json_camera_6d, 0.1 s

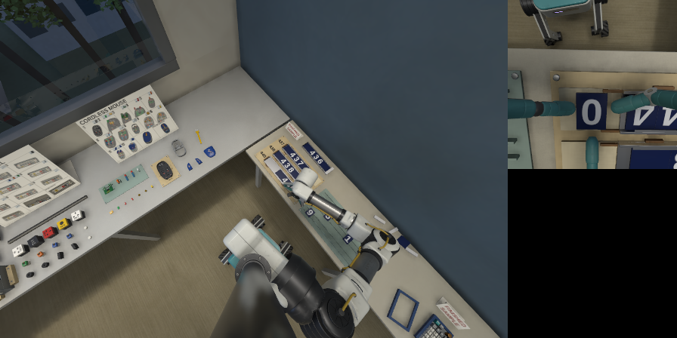R 244 139 1187, 2 34 94, -13 -93 34, 46, tips 0 -28 167, 27 15 168, -25 14 166. Base. Camera 1145, 0 -36 -93
{"arm": {"position": [0.244, 0.139, 1.187], "rotation": [-0.991, 0.131, -0.027, -0.133, -0.933, 0.336], "gripper": 0.046, "thumb": [0.000, -0.028, 0.167], "index": [0.027, 0.015, 0.168], "middle": [-0.025, 0.014, 0.166]}, "base": [0.000, 0.000, 0.000]}

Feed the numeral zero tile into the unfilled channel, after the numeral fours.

{"arm": {"position": [0.243, 0.132, 1.188], "rotation": [-0.992, 0.122, -0.045, -0.128, -0.975, 0.183], "gripper": 0.045, "thumb": [0.000, -0.029, 0.167], "index": [0.026, 0.014, 0.167], "middle": [-0.025, 0.014, 0.167]}, "base": [0.000, 0.000, 0.000]}
